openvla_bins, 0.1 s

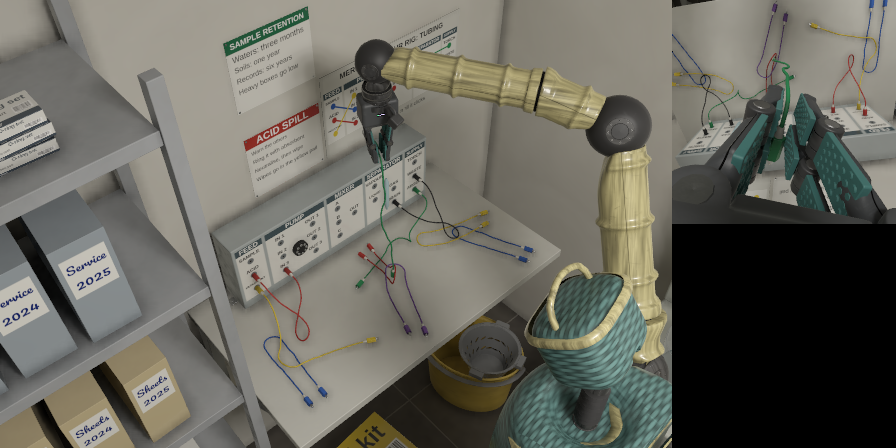R 96 -168 1561, 7 70 71, -97 22 -12, 13. Base. Camera 1539, -7 -70 -71

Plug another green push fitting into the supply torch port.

124 130 128 127 117 117 0 128 128 128
